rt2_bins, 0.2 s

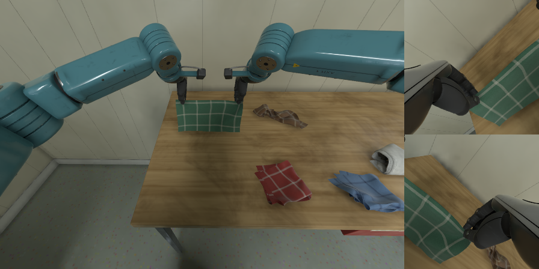R 659 -131 949, 4 0 -100, 100 -1 4, 0, tips 16 46 121, 21 55 125, 4 54 124. L 660 69 948, 3 0 -100, -100 2 -3, 0, tips 15 -44 121, 18 -58 124, 4 -55 123. Base. Head 0 45. Camera 210 0 1228, 71 0 -71, 0 -100 0

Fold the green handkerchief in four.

0 118 127 121 128 124 128 255 128 128 128 128 128 128 128 128 128 117 127 121 128 124 128 255 128 128 128 128 128 128 128 128 128 128 128 128 128 128
